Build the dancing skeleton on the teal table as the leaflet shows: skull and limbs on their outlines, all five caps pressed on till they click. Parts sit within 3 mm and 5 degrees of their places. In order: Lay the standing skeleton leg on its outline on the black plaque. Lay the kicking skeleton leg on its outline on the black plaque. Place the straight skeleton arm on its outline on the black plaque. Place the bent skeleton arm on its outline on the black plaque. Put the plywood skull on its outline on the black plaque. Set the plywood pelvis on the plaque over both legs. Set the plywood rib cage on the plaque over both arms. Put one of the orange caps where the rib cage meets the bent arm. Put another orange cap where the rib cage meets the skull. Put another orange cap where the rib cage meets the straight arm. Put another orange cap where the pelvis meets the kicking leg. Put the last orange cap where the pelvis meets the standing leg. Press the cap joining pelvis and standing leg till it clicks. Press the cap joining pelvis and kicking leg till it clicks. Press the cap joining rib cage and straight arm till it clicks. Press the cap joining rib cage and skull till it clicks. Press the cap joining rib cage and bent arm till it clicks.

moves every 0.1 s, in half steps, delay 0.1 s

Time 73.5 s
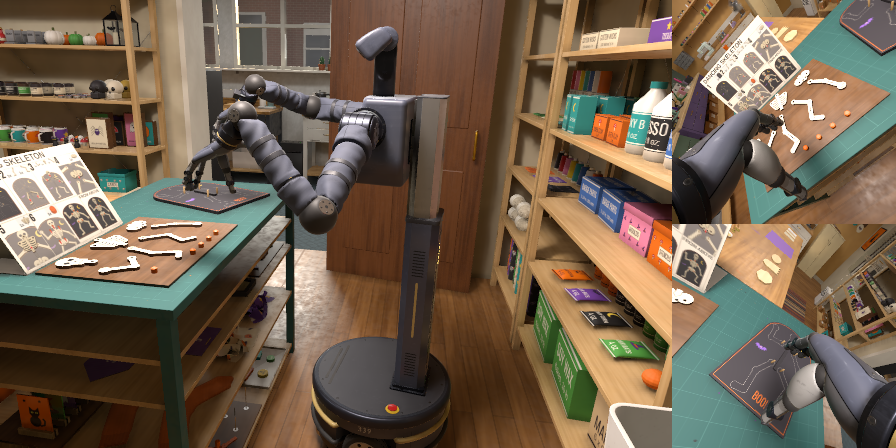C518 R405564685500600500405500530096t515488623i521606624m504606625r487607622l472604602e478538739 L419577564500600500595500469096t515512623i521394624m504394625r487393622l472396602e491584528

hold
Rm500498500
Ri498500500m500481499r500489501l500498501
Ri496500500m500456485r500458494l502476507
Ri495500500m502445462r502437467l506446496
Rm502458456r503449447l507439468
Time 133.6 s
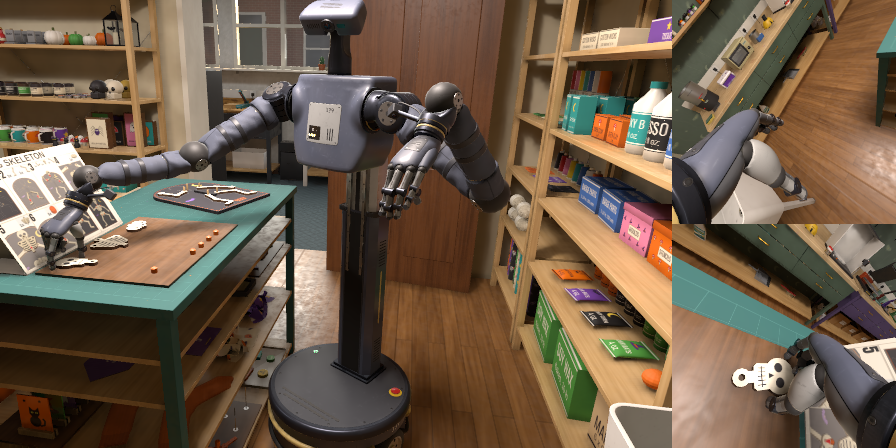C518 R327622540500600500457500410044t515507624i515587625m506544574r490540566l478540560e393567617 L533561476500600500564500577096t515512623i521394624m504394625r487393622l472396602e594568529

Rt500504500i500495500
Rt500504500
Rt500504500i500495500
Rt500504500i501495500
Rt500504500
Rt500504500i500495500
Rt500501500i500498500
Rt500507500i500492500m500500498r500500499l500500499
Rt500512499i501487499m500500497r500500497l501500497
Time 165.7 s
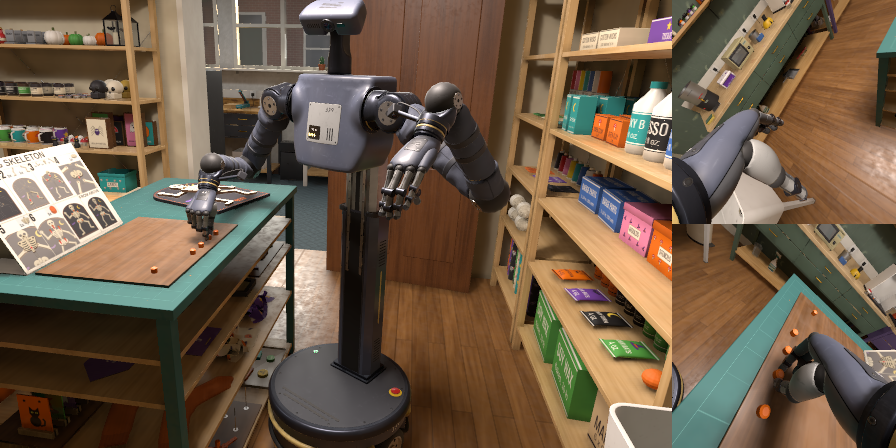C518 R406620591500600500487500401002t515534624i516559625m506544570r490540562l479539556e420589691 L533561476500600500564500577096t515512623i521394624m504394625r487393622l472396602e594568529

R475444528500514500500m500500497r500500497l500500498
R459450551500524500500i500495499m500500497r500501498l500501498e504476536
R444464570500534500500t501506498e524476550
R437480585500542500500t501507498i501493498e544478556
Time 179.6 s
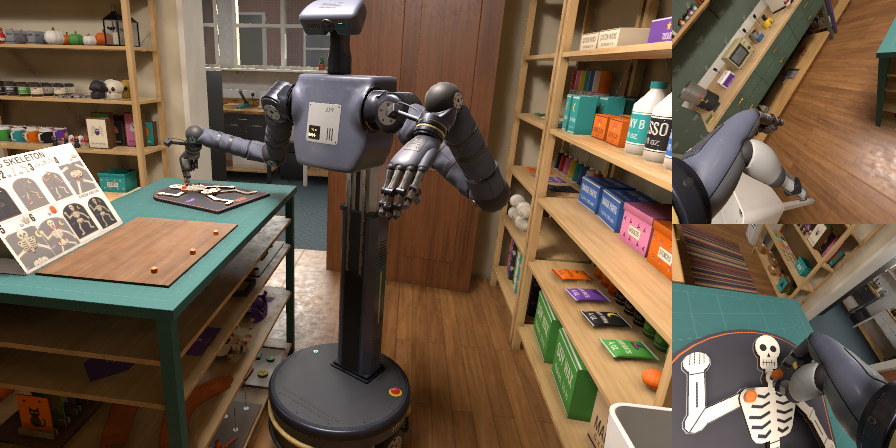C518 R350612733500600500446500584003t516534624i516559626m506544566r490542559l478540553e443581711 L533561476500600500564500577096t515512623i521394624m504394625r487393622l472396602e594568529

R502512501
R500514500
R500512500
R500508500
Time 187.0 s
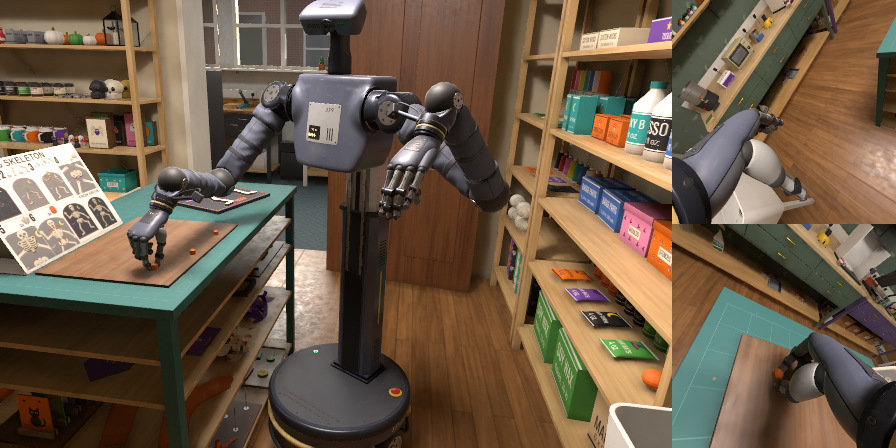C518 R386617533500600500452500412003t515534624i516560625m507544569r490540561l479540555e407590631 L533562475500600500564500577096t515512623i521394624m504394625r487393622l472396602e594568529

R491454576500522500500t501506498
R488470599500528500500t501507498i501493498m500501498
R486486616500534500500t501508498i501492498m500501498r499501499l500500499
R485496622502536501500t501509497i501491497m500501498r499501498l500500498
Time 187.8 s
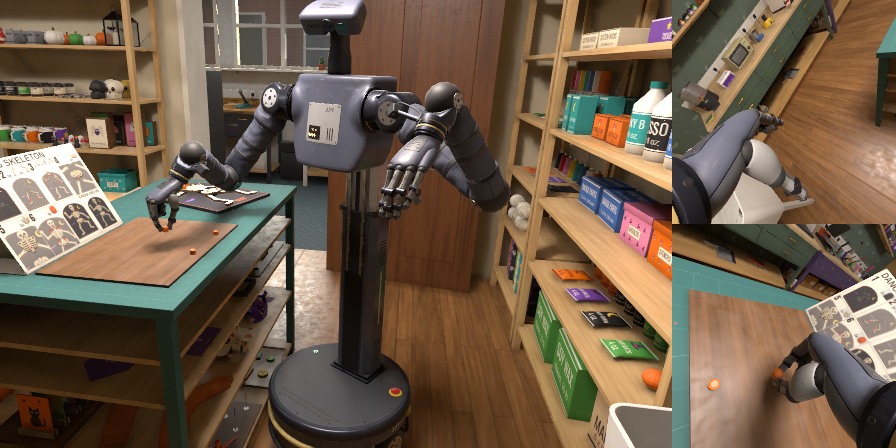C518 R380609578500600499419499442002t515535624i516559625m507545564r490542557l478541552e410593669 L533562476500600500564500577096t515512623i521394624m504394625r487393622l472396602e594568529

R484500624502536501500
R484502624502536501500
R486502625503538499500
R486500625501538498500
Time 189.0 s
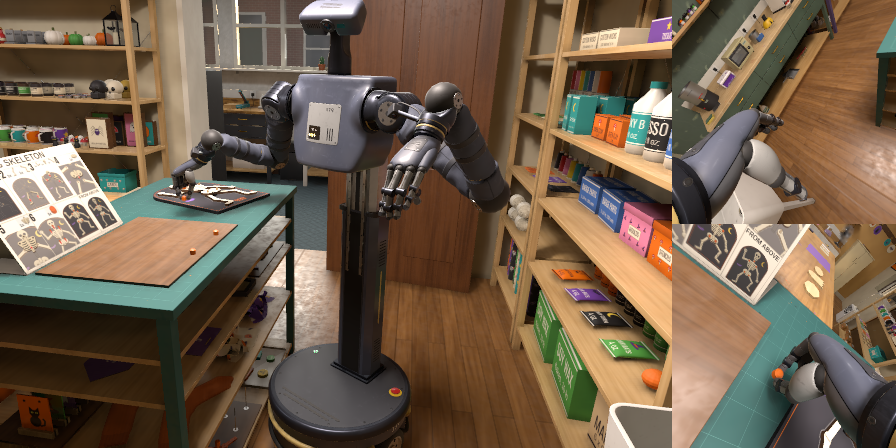C518 R371608656500600499401500517002t515535624i516559625m507545563r490543556l478542551e447582711 L533561476500600500564500577096t515512623i521394624m504394625r487393622l472396602e594568529

R485502627503538499500
R486500625501536498500
R484500624500536500500e528490507
R484502624502536501500
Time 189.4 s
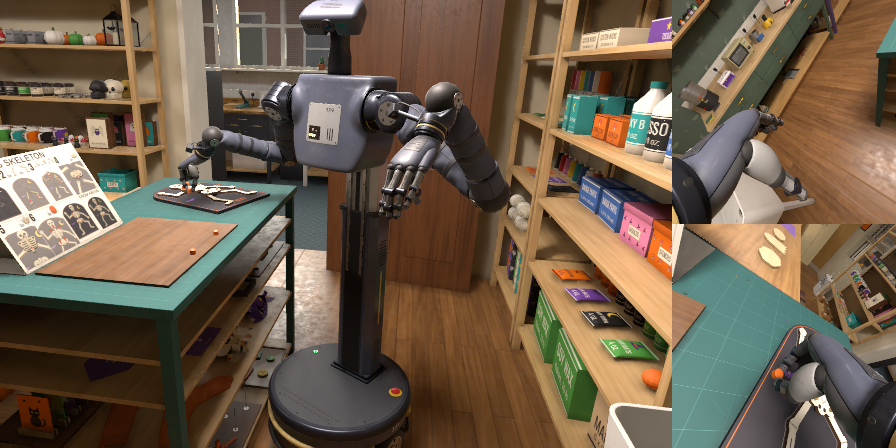C518 R367608687500600499412501547002t515535624i516559625m507545563r490543556l478542551e458580714 L533561476500600500564500577096t515512623i521394624m504394625r487393622l472396602e594568529

R486502625502536501500
R487500623502536501500
R486500621502536501500
R486500612502534501500e482490509
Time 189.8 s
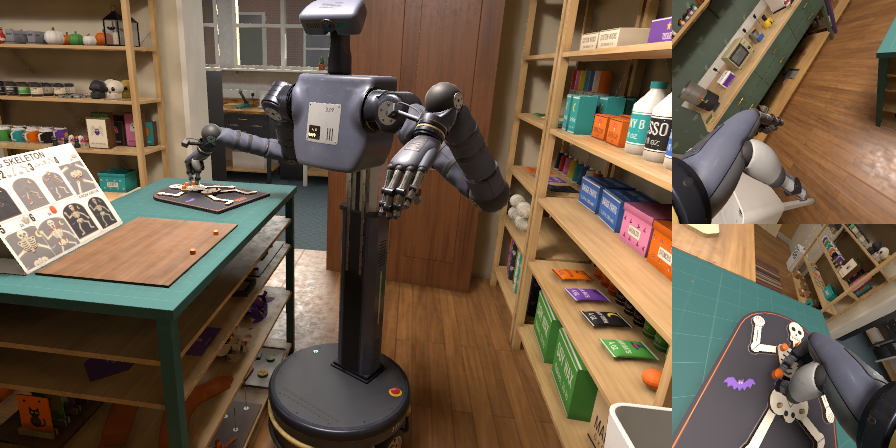C518 R364608714500600500427500569002t515535624i516559625m507545563r490543556l478542551e459579714 L533561476500600500564500577096t515512623i521394624m504394625r487393622l472396602e594568529

R487500597502528501500
R490504578502522501500
R493512559500518500500
R495516540500512500500t502509498i501492498
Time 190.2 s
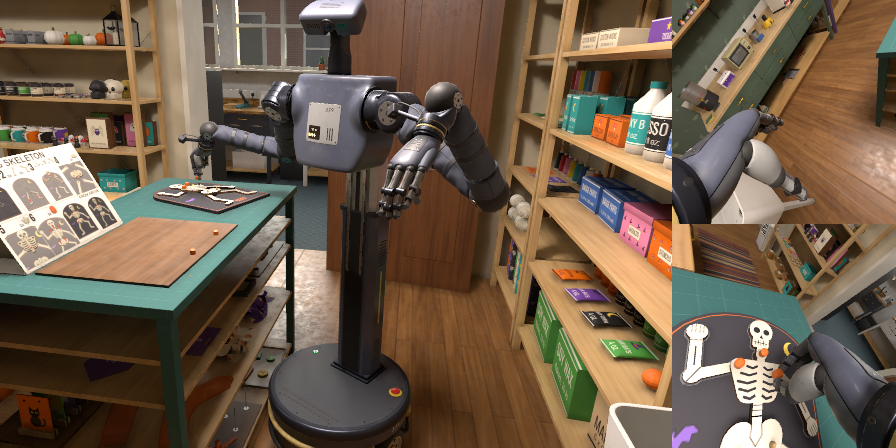C518 R362609733500600500441500581002t515535624i516559625m507545563r490543556l478542551e456577716 L533561476500600500564500577096t515512623i521394624m504394625r487393622l472396602e594568529

R495514522502506501500t501506499i500495499
R497508510503504499500t501505499i500496499m500500501r500500501l501499501
Rt501504499m500500502r500499502l501499502
Rm500499503
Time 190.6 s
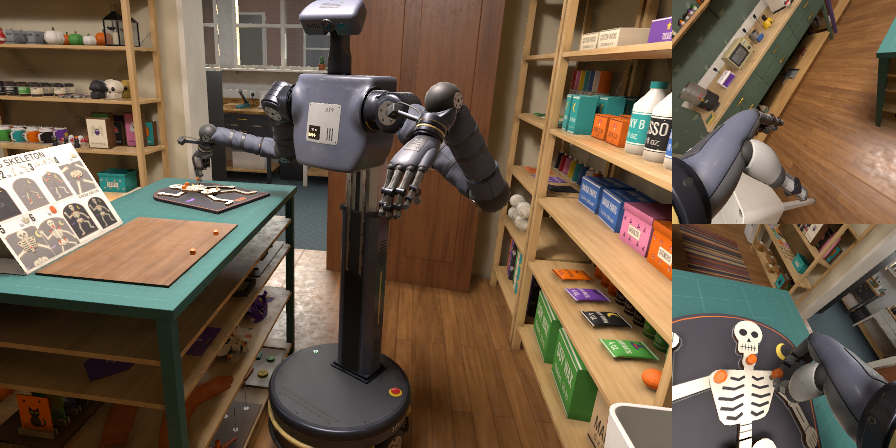C518 R361612739500600500447500585003t516534624i516560626m507545563r490543556l478542551e454578715 L533561476500600500564500577096t515512623i521394624m504394625r487393622l472396602e594568529

Rr500499502
hold
R502504501
R504508500
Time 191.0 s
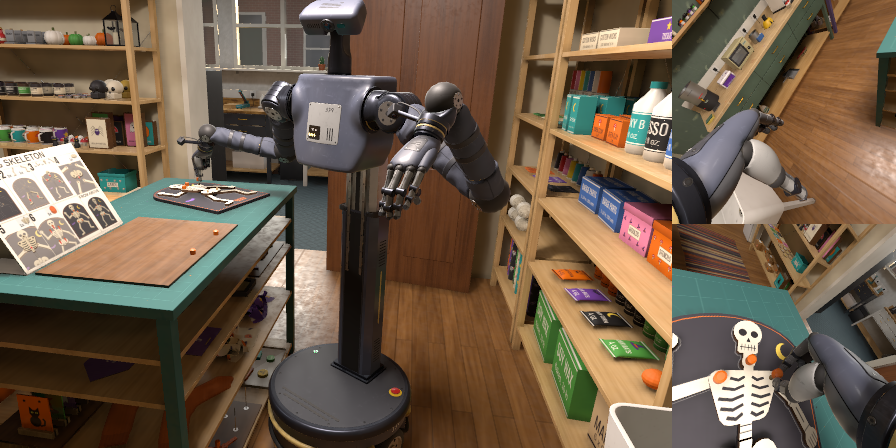C518 R361612739500600500447500585003t516534624i516560626m507544566r490541559l479541553e454578715 L533561476500600500564500577096t515512623i521394624m504394625r487393622l472396602e594568529

R504510500
R503510499
R502512501
R500514500
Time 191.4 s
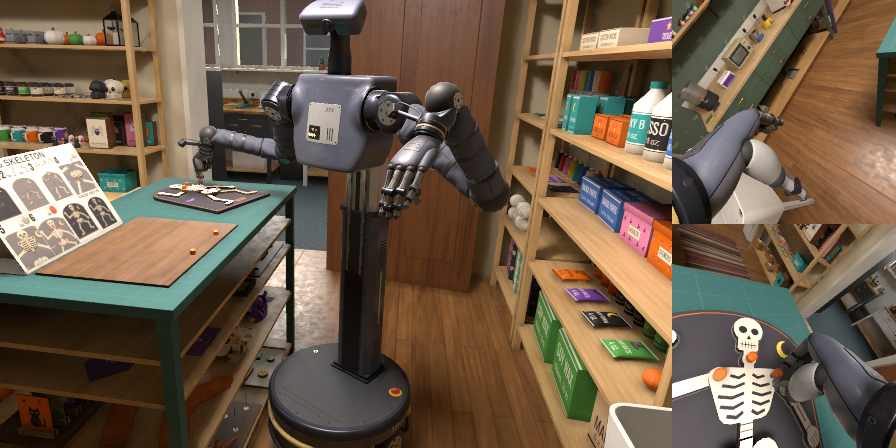C518 R362614739500600500447500585003t516534624i516560626m507544566r490541559l479541553e455578715 L533561476500600500564500577096t515512623i521394624m504394625r487393622l472396602e594568529

R500510500t499505499l500499501
R500504500
hold
hold
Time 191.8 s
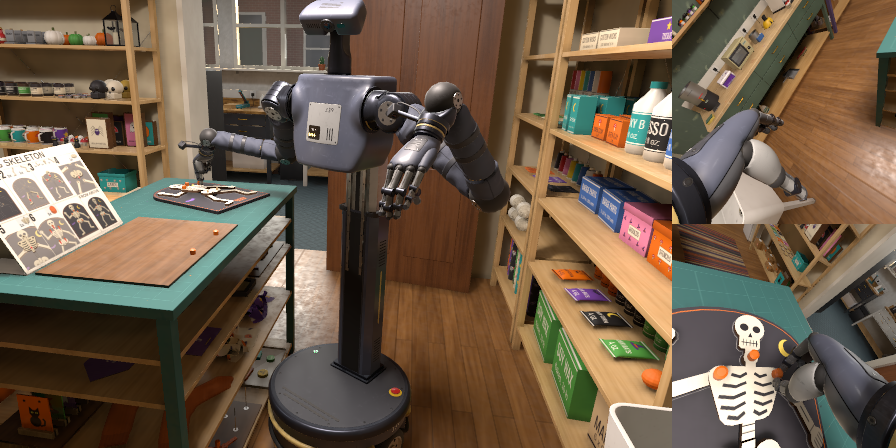C518 R362616739500600500447500585002t516534624i516560626m507544566r490541559l478540554e455579714 L533561476500600500564500577096t515512623i521394624m504394625r487393622l472396602e594568529

Rt500502499i501497499
Rt500499500i500499500
Rt500498500i500501500
R500498500t500497500i499503500
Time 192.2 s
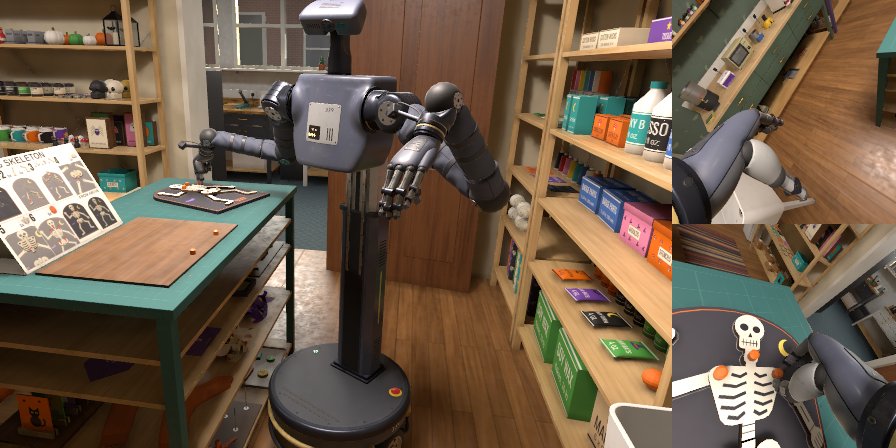C518 R362616739500600500447500585004t516533624i516561626m507544566r490541559l478540554e455579714 L533561476500600500564500577096t515512623i521394624m504394625r487393622l472396602e594568529

R499488497t500496500i499504500
R500476491500498500500t500495500i500505500m500500502r500500502l500500501
R498468472500492500500i500504500m500499503l501499502
R498468450500486500500m500498504l501498503e505490507
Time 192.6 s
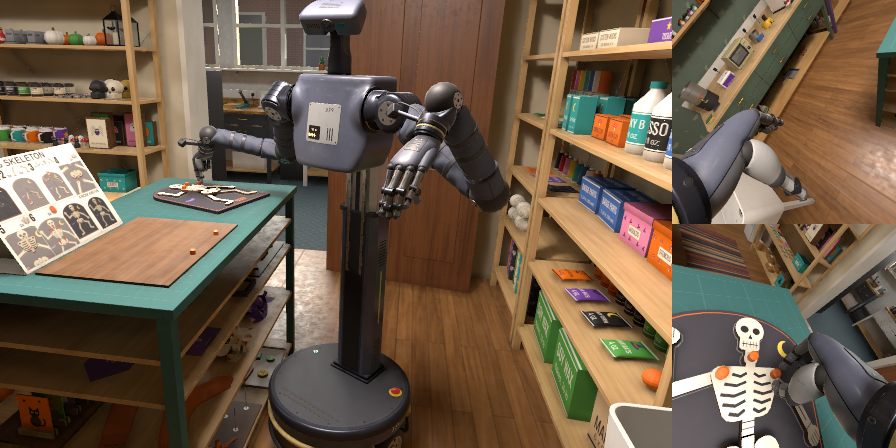C518 R361611736500600500445500583011t516528624i515566626m507543568r490541561l478540555e455578715 L533561476500600500564500577096t515512623i521394624m504394625r487393622l472396602e594568529

R499478419500478500500m500499504r500500502l501499503e507496504
R499492392500470500500r500500502e506504496
R501498379500466500500m499500502r500500502e504508493
R503500374500464500500t499500500m499501502r500500502l500500502e498508495
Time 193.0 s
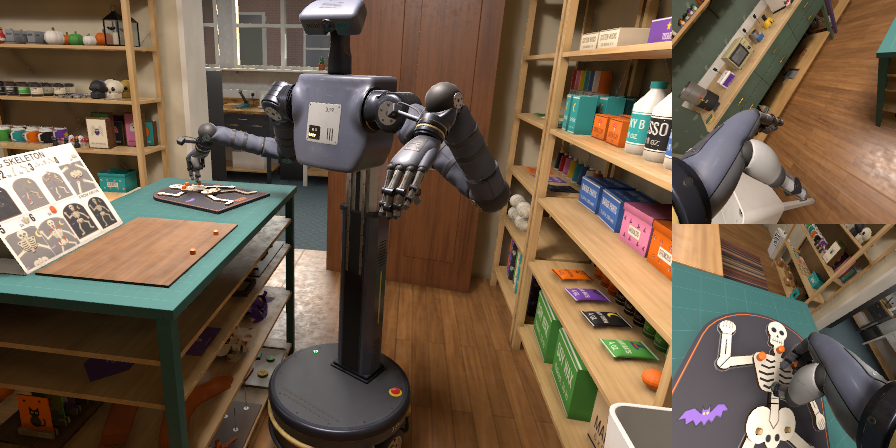C518 R361608714500600501429499570012t516528624i515567626m507542572r490541563l479539558e456578715 L533561476500600500564500577096t515512623i521394624m504394625r487393622l472396602e594568529

R506502373498464499500r500500502e492508494
R509500372498464499500e485506495
R511500371498464499500m500501501r500499501e479506494
R513500372498464499500r500499501e472506493
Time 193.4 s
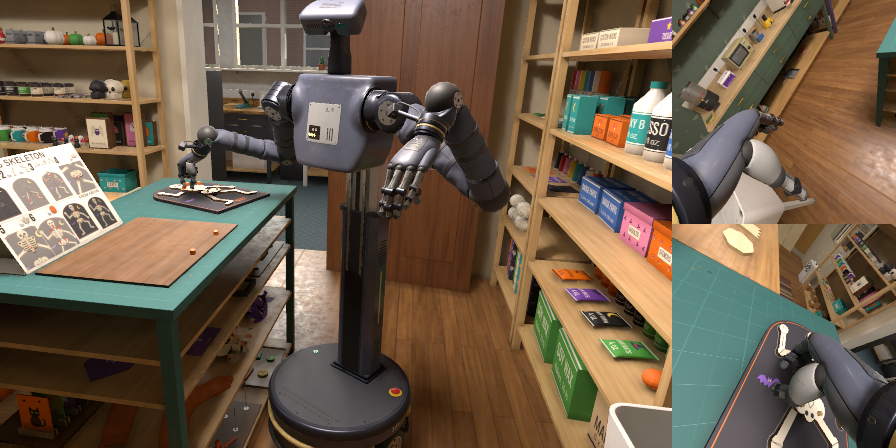C518 R363609686500600501412500548013t515528624i515567626m506543573r490541565l479538559e453580713 L533561476500600500564500577096t515512623i521394624m504394625r487393622l472396602e594568529

R515500373498464499500e464506491
R519500373498462499500m500500501e458508490
R521500374498462499500e451508486
R523500375498464499500e443508480
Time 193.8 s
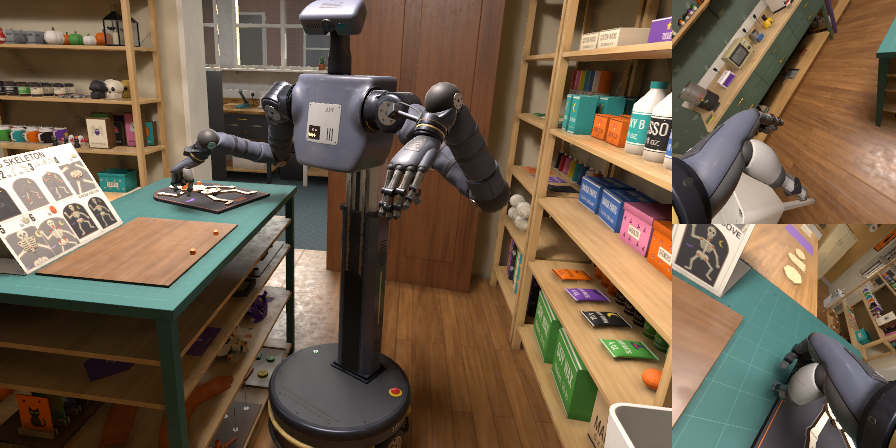C518 R368609658500600501402500522013t515528624i515567626m506543574r490540566l479539559e444581711 L533561476500600500564500577096t515512623i521394624m504394625r487393622l472396602e594568529

R527500375500464500500e438510473
R530500374500464500500e432512466
R534500376498464499500e432514457
R536500377498464499500e433518446
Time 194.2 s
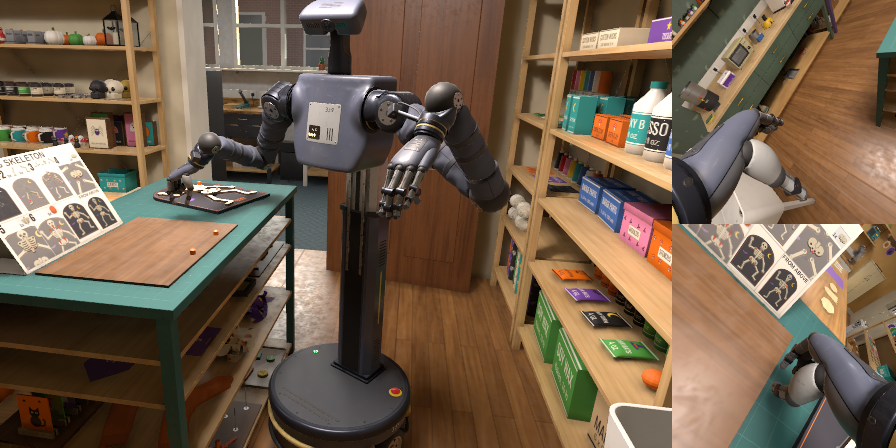C518 R374609630500600501400500494013t515528624i515567626m506543574r490540566l479539559e429584703 L533561476500600500564500577096t515512623i521394624m504394625r487393622l472396602e594568529

R537500378498464499500
R541500379498464499500
R544500379498466499500
R546500378498464499500
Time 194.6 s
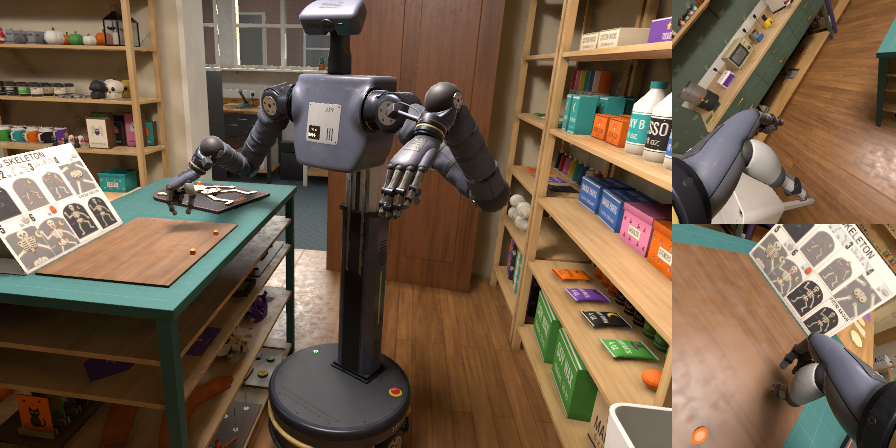C518 R382609607499600501404500471013t515528624i515567626m506543574r490540566l479539559e419588691 L533561476500600500564500577096t515512623i521394624m504394625r487393622l472396602e594568529

R548500379498464499500
R551500382498466499500
R548500392498468499500
R544500404498472499500
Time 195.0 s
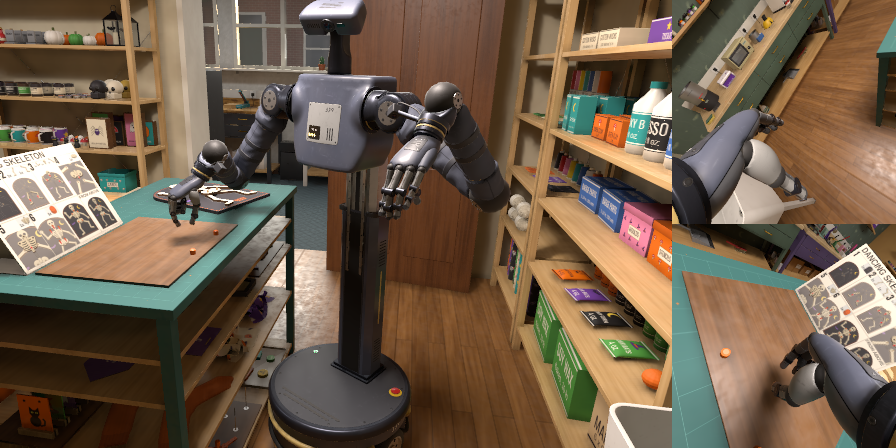C518 R394609578499600501417500445013t515528624i515567626m506543574r490540566l479539559e413595665 L533561476500600500564500577096t515512623i521394624m504394625r487393622l472396602e594568529

R537508422498476499500
R530516441498482499500
R520526461498488499500
R511532479498494499500
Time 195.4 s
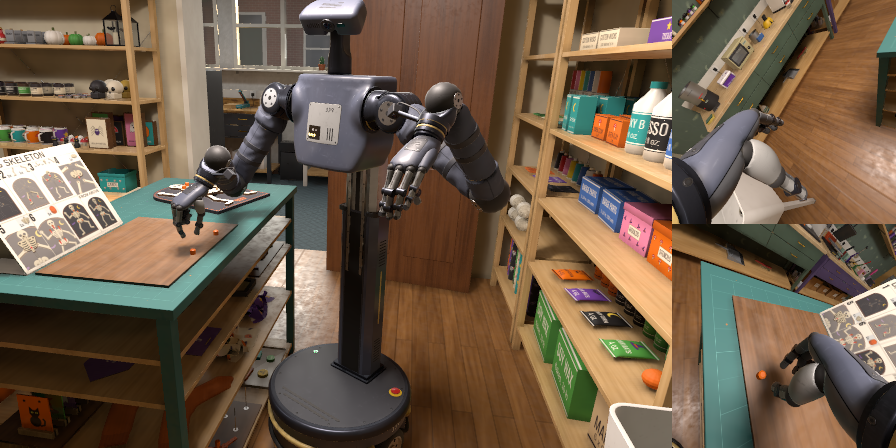C518 R401612564499600501425500434013t515528624i515567626m506543574r490540566l479539559e414597654 L533562475500600500564500577096t515512623i521394624m504394625r487393622l472396602e594568529

R505528491
R503518499
hold
R499502502
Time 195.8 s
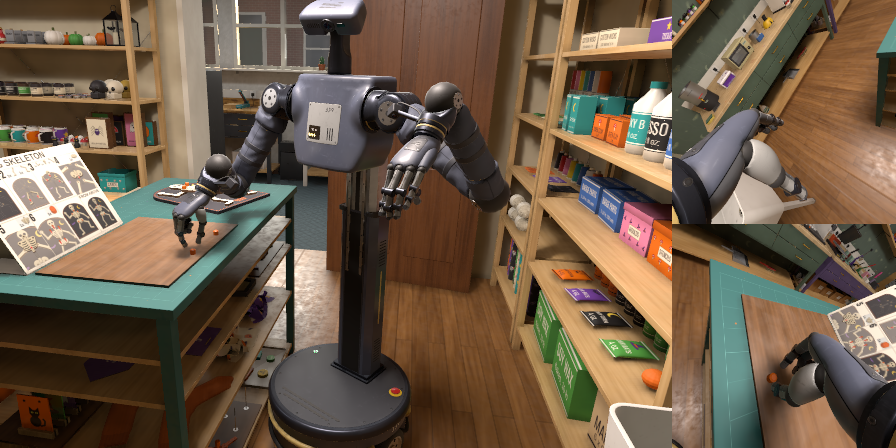C518 R402616563500600500426500433013t515528624i515567626m506543574r490540566l479539559e416598655 L533561476500600500564500577096t515512623i521394624m504394625r487393622l472396602e594568529

hold
hold
R500514500e496498507
R500528500
R500528500500498500500
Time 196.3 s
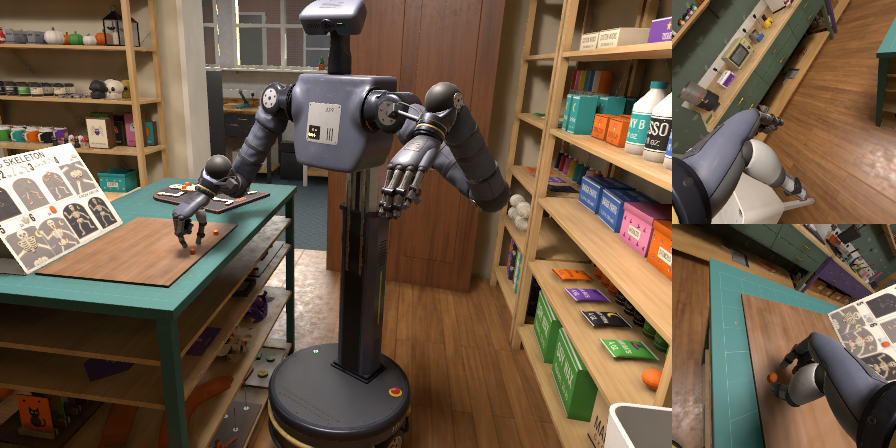C518 R402619563500600500426500433013t515528624i515567626m506543574r490540566l479539559e416598656 L533562476500600500564500577096t515512623i521394624m504394625r487393622l472396602e594568529

R500520500
R500512500500500500500
hold
hold
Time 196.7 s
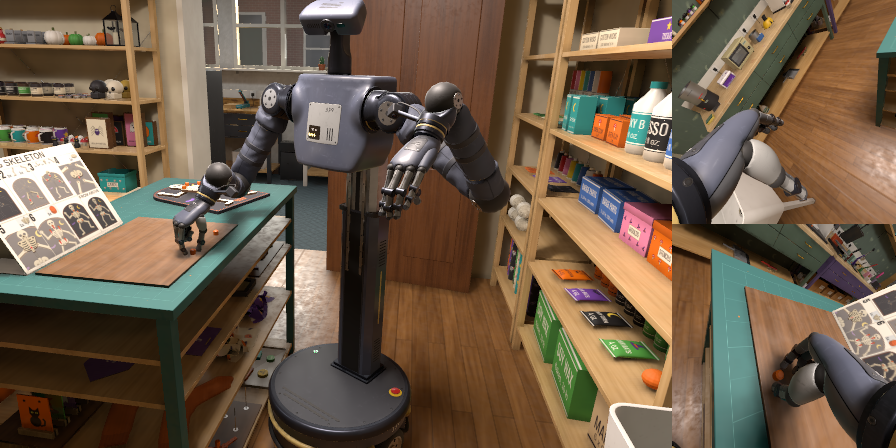C518 R402622563500600500426500433012t515528624i515567626m506543574r490540566l479539559e416598657 L533561476500600500564500577096t515512623i521394624m504394625r487393622l472396602e594568529

Rt500505500i500494500
hold
Rt500505500i500493500
Rt500505500i501492499
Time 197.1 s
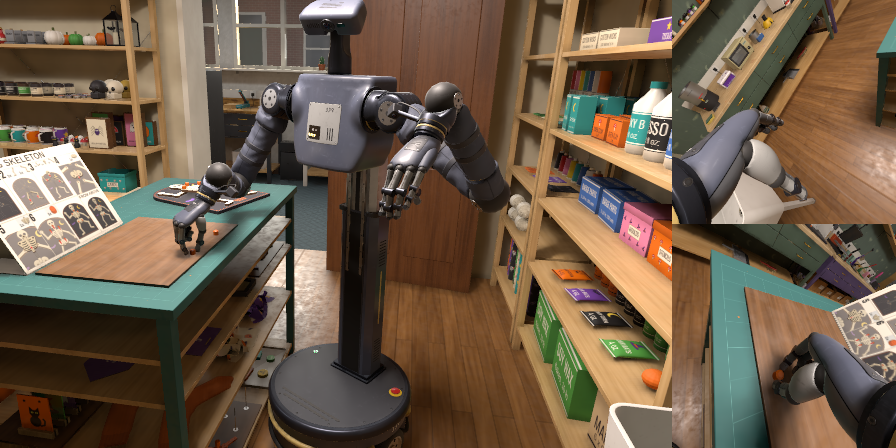C518 R402622563499600500426499433006t515532624i515563626m506543574r490540566l479539559e416598657 L533561476500600500564500577096t515512623i521394624m504394625r487393622l472396602e594568529

Rt500504500i501492499
Rt500501500i500496499
Rt501505498i501493498m500500499r500500499
Rt501510496i502489496m500500497r500500497l501501498
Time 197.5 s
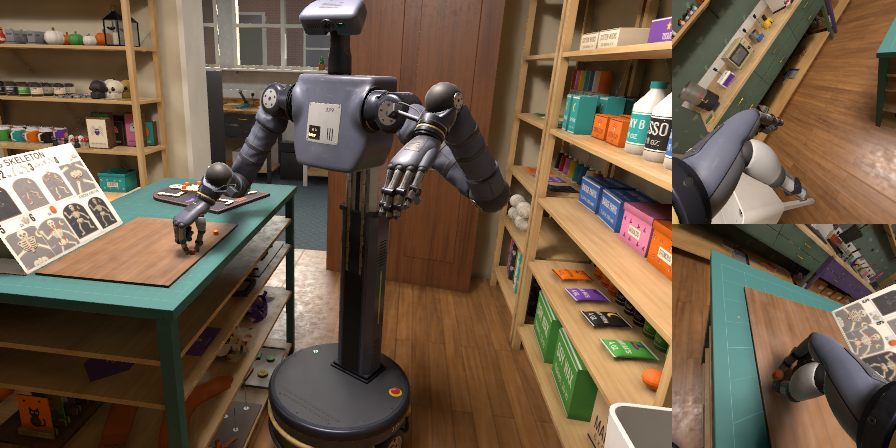C518 R402622563499600500426499433004t515533625i515560626m506543574r490540566l479539559e416598657 L533561476500600500564500577096t515512623i521394624m504394625r487393622l472396602e594568529

Rt501512496i502488496
Ri502488496m500500497r500500497l501501497
R501496503m500500497r500500497
R499486502m500500497l500500498
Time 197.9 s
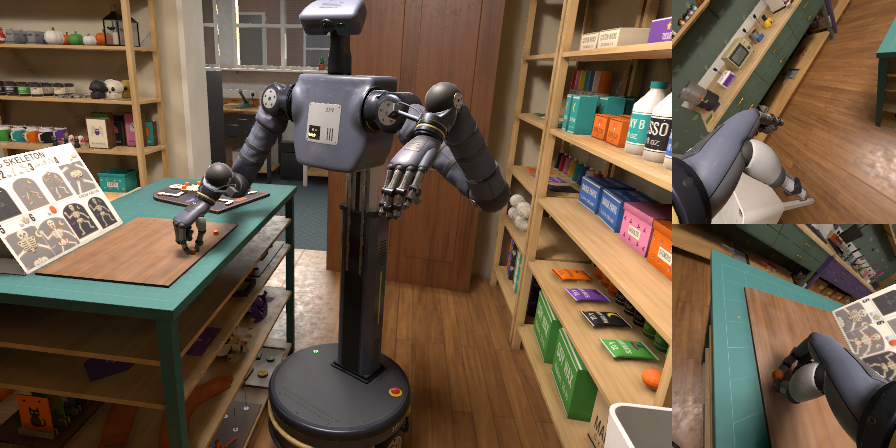C518 R402622563500600500426500433002t515534624i516559625m506544571r490540562l479540556e416598657 L533561476500600500564500577096t515512623i521394624m504394625r487393622l472396602e594568529

R490466506t502510497i502491497m500500497r500500497l500500498
R476448517t501507498i501494498m500500497l500500498
R453444535t501505499i500495499m500500497r500501498l500501498
R430454554
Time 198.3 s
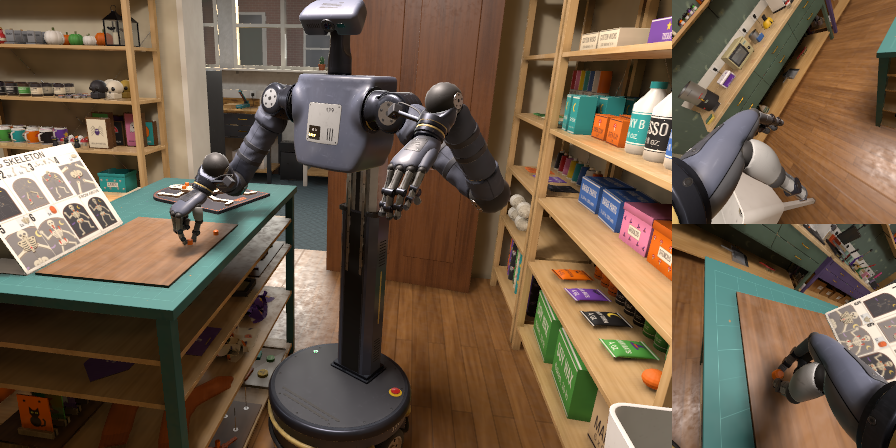C518 R398614566500600500426500433003t515534624i516559626m506544567r490540559l479540554e414597657 L533562475500600500564500577096t515512623i521394624m504394625r487393622l472396602e594568529

R416472574
R407488587
R405496595t501507498i501494498
R408500602t501508498i501493498
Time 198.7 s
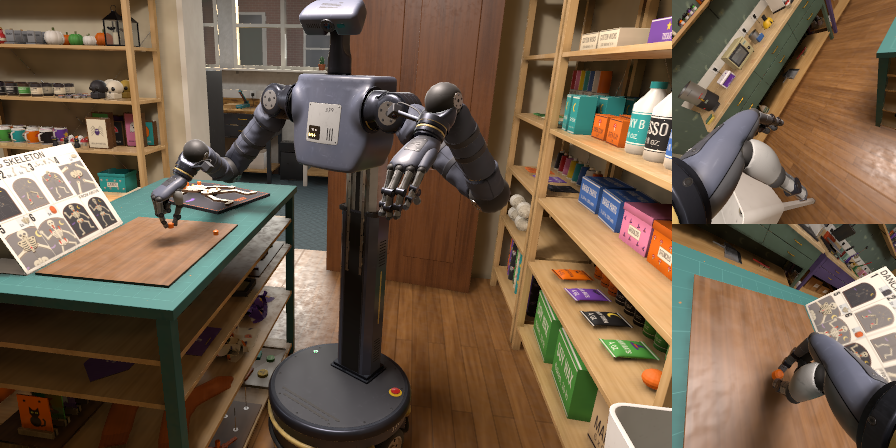C518 R379609583500600500426500433003t515533624i516559626m506544566r490541559l479541553e407589672 L533561476500600500564500577096t515512623i521394624m504394625r487393622l472396602e594568529

R414500607t501509497i501492497m500501499r499501499
R422500611t501510497i501491497m500501498l500501499
R431500615t502511497i502490497m500501498r500501498l500501498
R439500620t502512496i502489496m500500498r500501498
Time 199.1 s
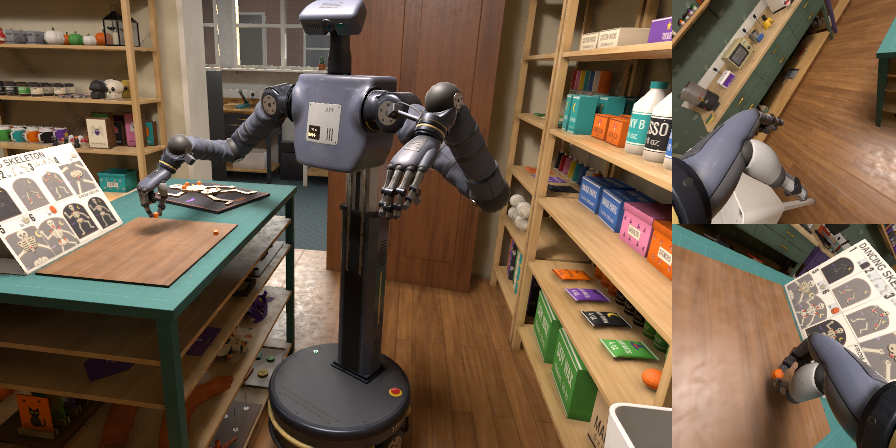C518 R359609610500600500426500432003t515534624i516559626m506545564r490542558l478541552e408572700 L533561476500600500564500577096t515512623i521394624m504394625r487393622l472396602e594568529

R450498625e554474566
R461500630
R475500633t501511497m500500499
R488500635
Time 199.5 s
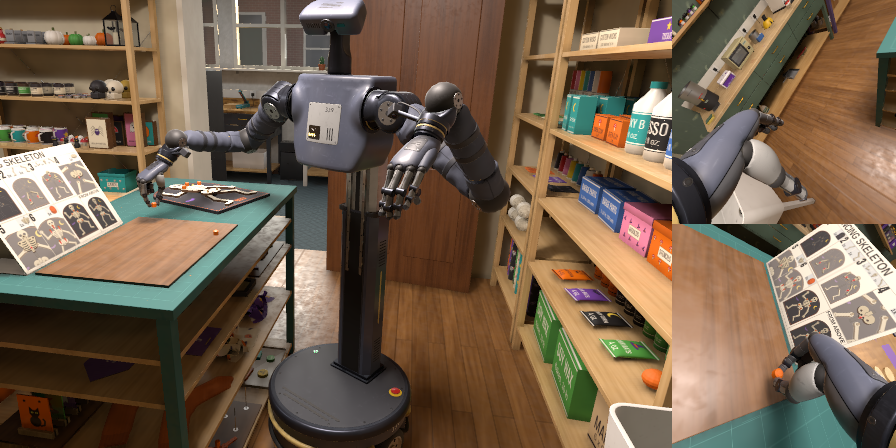C518 R350608638500600499426499433002t516535624i516559625m506545563r490543556l478542551e422568713 L533561476500600500564500577096t515512623i521394624m504394625r487393622l472396602e594568529

R501500635
R513500634
R525500632e581504521
R537500631e584522507
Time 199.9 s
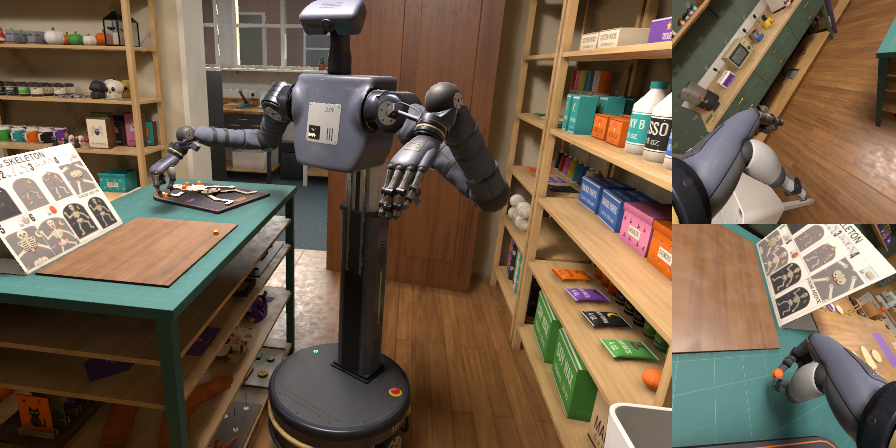C518 R353608668500600500426499433002t516534624i516559625m507545563r490543556l478542551e440568720 L533561476500600500564500577096t515512623i521394624m504394625r487393622l472396602e594568529

R546500626e582534492
R554502624e577528490
R561502618e571524484
R570502614e565518486
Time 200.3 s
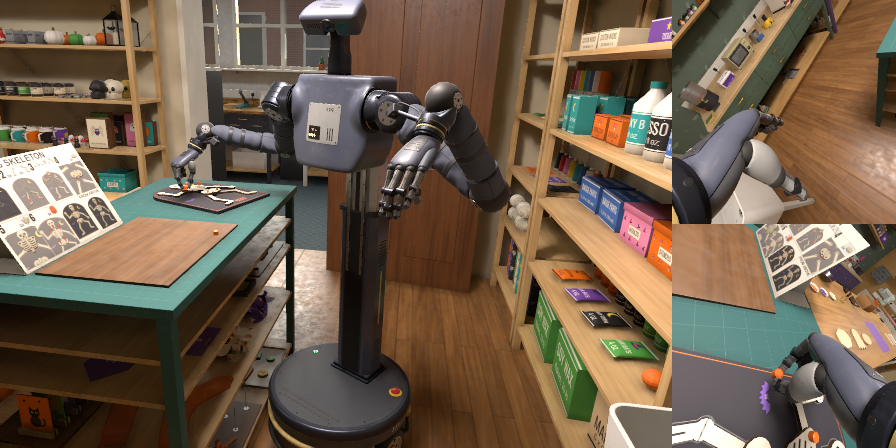C518 R362608692499600500426499433002t516534624i516559625m507545563r490543556l478542551e454573719 L533561476500600500564500577096t515512623i521394624m504394625r487393622l472396602e594568529

R568502604e556506490
R564502591e540512487
R553506572e530512486
R541516552
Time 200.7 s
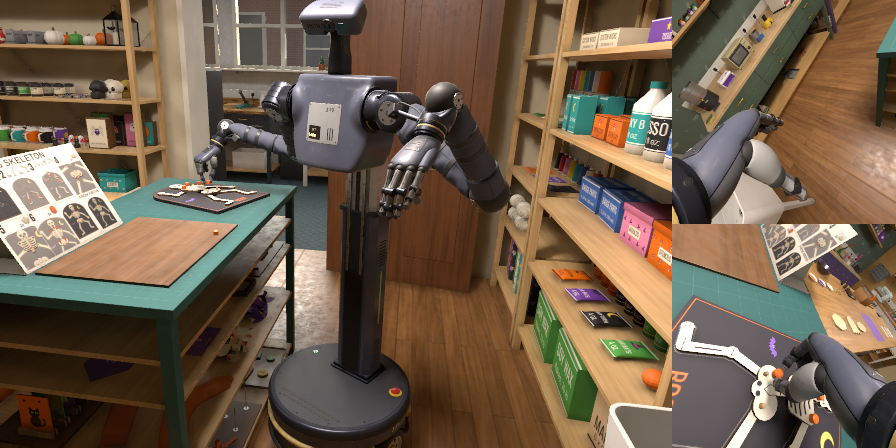C518 R378609716499600500426499433002t516534624i516559625m507545563r490543556l478542551e468577715 L533561476500600500564500577096t515512623i521394624m504394625r487393622l472396602e594568529

R528518534
R515516519t501508498i501493498
R507510508t500505499i500496499m500500501
Rm500500502r500500501l501499501
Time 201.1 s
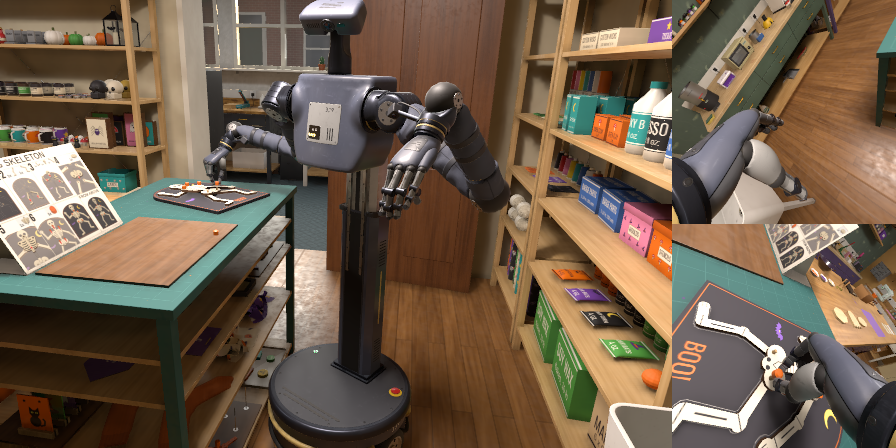C518 R383612721500600500426500433003t515534624i516559626m507545563r490543556l478542551e471577714 L533561476500600500564500577096t515512623i521394624m504394625r487393622l472396602e594568529

Rm500499503r500499502l501499502
hold
hold
R497504501
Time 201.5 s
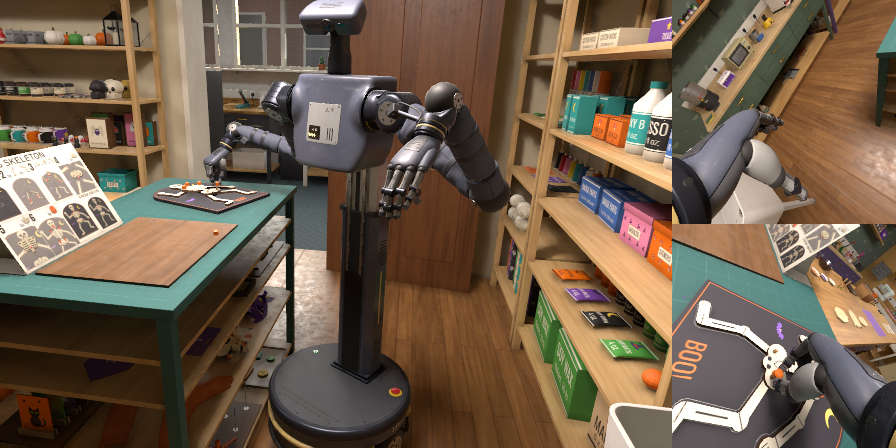C518 R383612721500600500426500433003t515534624i516559626m507544566r490542558l479541553e471577714 L533561476500600500564500577096t515512623i521394624m504394625r487393622l472396602e594568529

R495508502
R496512503
R499514502
R500514500
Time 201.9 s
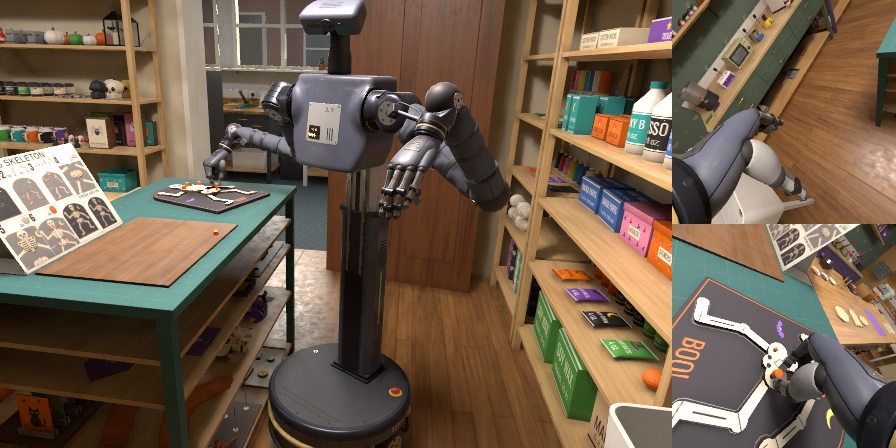C518 R382614722500600500426500433003t515534624i516559626m507544566r490542558l479541553e470577714 L533561476500600500564500577096t515512623i521394624m504394625r487393622l472396602e594568529

R500512500
hold
hold
hold
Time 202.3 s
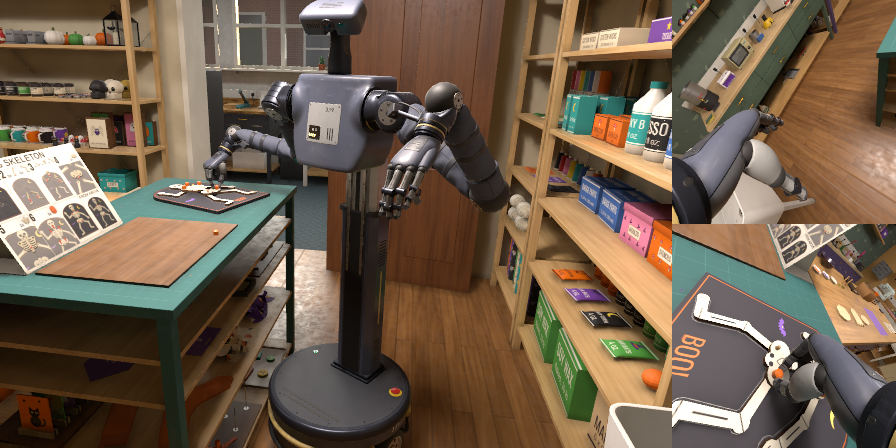C518 R382616722500600500426500433003t515534624i516559626m507544566r490542558l479541553e470578713 L533561476500600500564500577096t515512623i521394624m504394625r487393622l472396602e594568529

Rt500503499i500497499
Rt500501500i500499500
Rt500498500i500502500
R500498500t500497500i500503500
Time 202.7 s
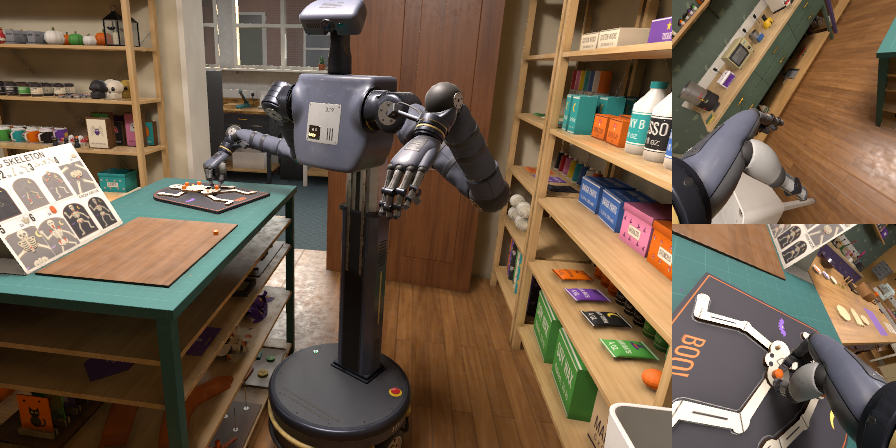C518 R382616722500600500426500433004t515533625i515560626m507544566r490542558l479541553e470578714 L533561476500600500564500577096t515512623i521394624m504394625r487393622l472396602e594568529

R499490497t500496500i499504500
R499478493500498500500t500495500i499506500m500500502r500500502l500500502
R496468473500494500500m500501503l500500503
R491466451500488500500i500502500m500501504l500500503
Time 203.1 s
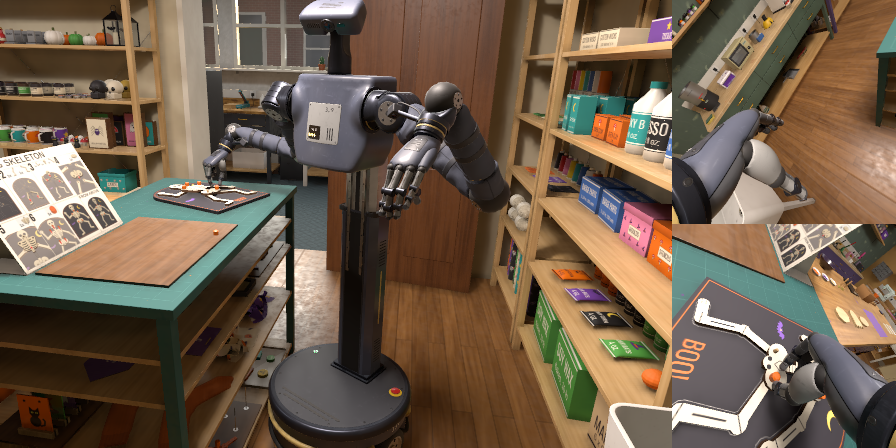C518 R382611719500600500427500431012t515528625i515566626m507544567r490541560l478540555e470577714 L533561476500600500564500577096t515512623i521394624m504394625r487393622l472396602e594568529

R489478420500480500500m500501504r500500502
R488492395500472500500m500500502l500500502
R491498381500470500500m500500502r500500502
R496500375498468499500m499500502r500500502
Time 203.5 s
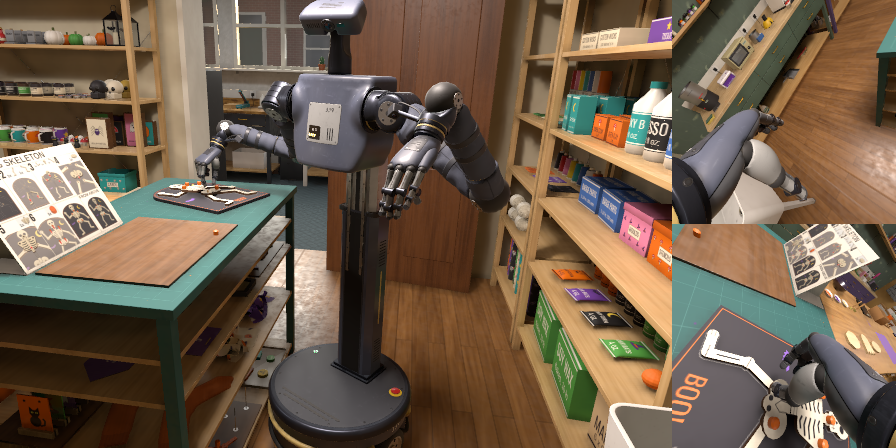C518 R379609698500600501442500419013t515527625i515566626m507545571r490541562l478540557e467578714 L533561476500600500564500577096t515512623i521394624m504394625r487393622l472396602e594568529

R504500372498466499500r500500502l500500501
R510500373500468500500m500500502r500500502
R517500374500468500500l500499501
R521498374497468501500m500499501r500499501
